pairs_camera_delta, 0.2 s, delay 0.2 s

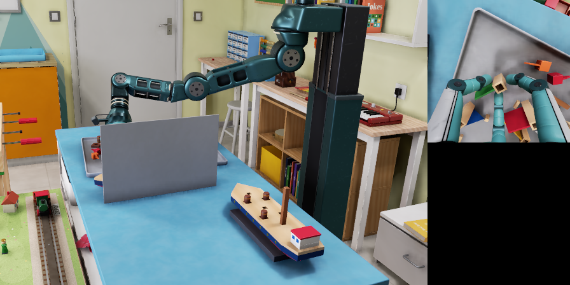R -337 37 1590, -12 97 23, -23 -25 94, 32, tips 0 -24 152, 21 12 152, -21 12 153. Base. Camera 624, 3 -94 -34

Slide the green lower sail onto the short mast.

position x=+0 y=+0 z=+0 grip=-10 thumb thumb_x=+0 thumb_y=+5 thumb_z=+0 index index_x=-4 index_y=-2 index_z=+0 middle middle_x=+5 middle_y=-4 middle_z=+0 | base forward=+0 left=+0 turn_left=+0.0
